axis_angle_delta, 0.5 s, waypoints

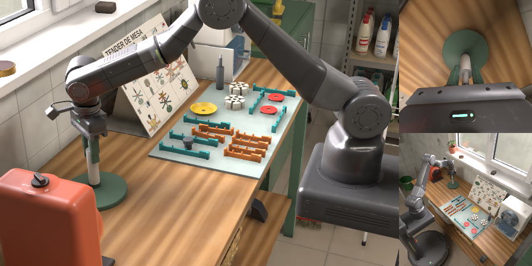R 684 216 117, 0 0 -100, 84 -55 0, 27. Base. Camera 2 1255 859, 31 -82 -49, -94 -35 1

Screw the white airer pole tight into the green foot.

position: 0.0 -0.1 -0.1; rotation: 0.00 -0.01 -1.00 58.8; gripper: 0.0
base: 0.0 0.0 0.0
